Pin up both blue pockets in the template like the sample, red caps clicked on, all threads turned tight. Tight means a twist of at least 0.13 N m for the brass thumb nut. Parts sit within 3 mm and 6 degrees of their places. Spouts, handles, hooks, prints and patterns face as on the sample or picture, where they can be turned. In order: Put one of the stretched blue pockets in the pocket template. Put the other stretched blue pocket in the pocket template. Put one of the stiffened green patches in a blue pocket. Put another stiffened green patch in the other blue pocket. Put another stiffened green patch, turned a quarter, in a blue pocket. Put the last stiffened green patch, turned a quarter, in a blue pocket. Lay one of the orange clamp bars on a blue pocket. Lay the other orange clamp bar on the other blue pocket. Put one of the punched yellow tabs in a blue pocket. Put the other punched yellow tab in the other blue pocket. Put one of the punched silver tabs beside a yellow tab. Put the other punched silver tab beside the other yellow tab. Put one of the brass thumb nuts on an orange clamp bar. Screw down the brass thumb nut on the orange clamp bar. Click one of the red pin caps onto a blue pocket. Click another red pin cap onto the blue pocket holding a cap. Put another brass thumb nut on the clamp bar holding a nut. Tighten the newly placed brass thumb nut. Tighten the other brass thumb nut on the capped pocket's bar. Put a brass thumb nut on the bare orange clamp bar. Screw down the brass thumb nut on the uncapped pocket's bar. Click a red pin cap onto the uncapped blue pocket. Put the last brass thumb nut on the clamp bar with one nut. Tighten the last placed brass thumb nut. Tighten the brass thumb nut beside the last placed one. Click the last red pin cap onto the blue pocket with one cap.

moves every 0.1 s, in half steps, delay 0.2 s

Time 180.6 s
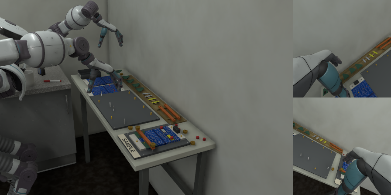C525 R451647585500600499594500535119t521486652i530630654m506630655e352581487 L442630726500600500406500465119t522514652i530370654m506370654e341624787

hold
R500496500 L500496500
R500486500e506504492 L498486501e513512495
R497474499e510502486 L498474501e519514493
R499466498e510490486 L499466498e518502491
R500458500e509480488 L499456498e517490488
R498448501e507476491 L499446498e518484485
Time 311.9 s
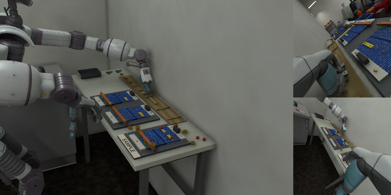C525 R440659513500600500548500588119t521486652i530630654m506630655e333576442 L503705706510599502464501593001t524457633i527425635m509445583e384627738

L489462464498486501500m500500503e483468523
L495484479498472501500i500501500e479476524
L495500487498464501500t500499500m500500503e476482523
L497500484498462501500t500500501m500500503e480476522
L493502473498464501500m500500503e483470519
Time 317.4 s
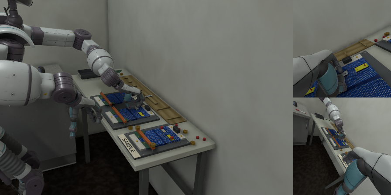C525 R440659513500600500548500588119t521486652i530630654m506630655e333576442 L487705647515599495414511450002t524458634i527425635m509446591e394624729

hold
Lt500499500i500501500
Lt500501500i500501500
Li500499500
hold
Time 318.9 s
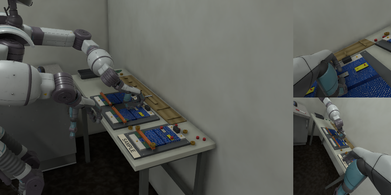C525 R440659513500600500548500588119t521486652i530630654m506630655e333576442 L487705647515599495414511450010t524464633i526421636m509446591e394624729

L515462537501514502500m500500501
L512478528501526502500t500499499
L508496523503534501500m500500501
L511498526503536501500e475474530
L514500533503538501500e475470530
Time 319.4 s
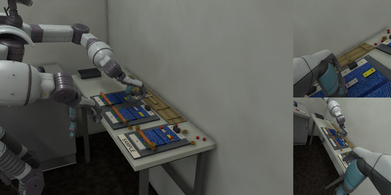C525 R440659513500600500548500588119t521486652i530630654m506630655e333576442 L489696654514599495408511464009t524463633i526421636m509446592e391616735

L516500539503538501500e474470528
L517500543503538501500e477470525
L520498544503538501500e481466519
L517502543501538504500e489462512
L519500542501536502500e493456509
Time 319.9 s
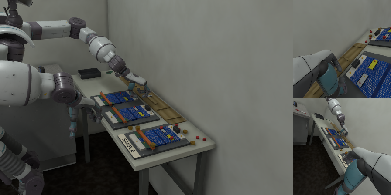C525 R440659513500600500548500588119t521486652i530630654m506630655e333576442 L493695663510599495401510498009t524463633i526421636m509446593e385608742

L517500543503536501500
L517498543503538501500
L518496540503536501500
L517498536503530501500
L516500533503528501500e499518503
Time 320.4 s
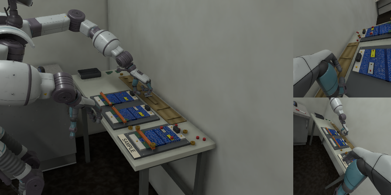C525 R440659513500600500548500588119t521486652i530630654m506630655e333576442 L497696674507600494406508532009t524463633i526421636m509446593e384596743

L514500533503530503500e484570516
L513502538503534503500e484584514
L515502541501536502500e492576503
L518500538503538501500
L516500533504538501500
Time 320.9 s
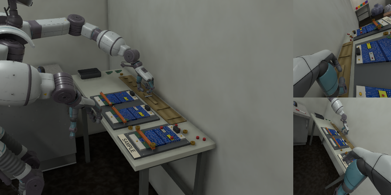C525 R440659513500600500548500588119t521486652i530630654m506630655e333576442 L501695684504600496419505558009t524463633i526421636m509446593e383603744

L511502524504538501500
L509502518503534501500
L508502516503528501500
L509514520503518501500
L511530526e515514482
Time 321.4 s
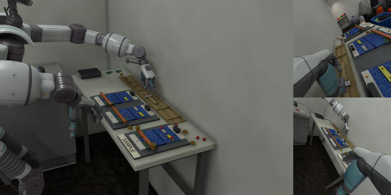C525 R440659513500600500548500588119t521486652i530630654m506630655e333575442 L505696692502600497442503582009t524463633i526421636m509446593e385616740

L507540521
L504540511
L501528502
hold
hold
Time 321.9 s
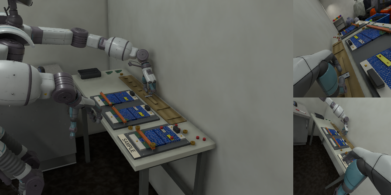C525 R440659513500600500548500588119t521486652i530630654m506630655e333576442 L506704697501600498447502585009t524463633i526421636m509446593e389622736

hold
L502510499
L504520499
L501522497
L502514499
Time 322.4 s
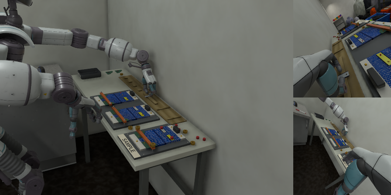C525 R440659513500600500548500588119t521486652i530630654m506630655e333576442 L507706696501600498447502585009t524463633i526421636m509446593e389623735

L501506502
hold
hold
Lt500497500i500503500
Lt500496500i500504500
Lt500496500
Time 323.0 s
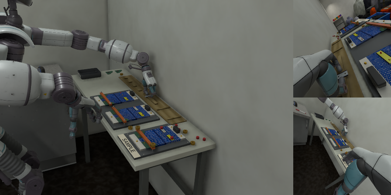C525 R440659513500600500548500588119t521486652i530630654m506630655e333576442 L507708696501600498447502585009t524463633i526421635m509446593e390625734

Lt500499500i500501500m500500499
Lt500499499i500502499m500500496
hold
Lt500498499m500500496
L500500500m500500496
